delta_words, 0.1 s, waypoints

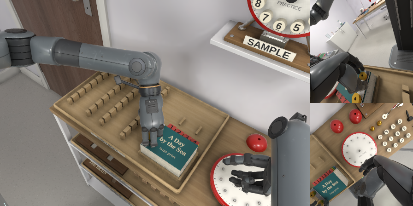R 210 560 270, -78 52 34, 48 85 -21, 45, tips 17 16 123, 26 78 125, 6 78 124, -13 40 66. L -8 624 410, 1 100 -2, -16 2 99, 33, tips 16 -22 124, 26 -72 125, 6 -71 124, -13 -41 62. Base. Camera 727, 2 75 66, 100 -2 0

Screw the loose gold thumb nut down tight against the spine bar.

R left 1 near 1 open 1t500500500i500500500m500500500r500500500 L right 1 down 3 tipaway 1 tipleft 1 close 1t500500500i500499500r500501503 B500500500
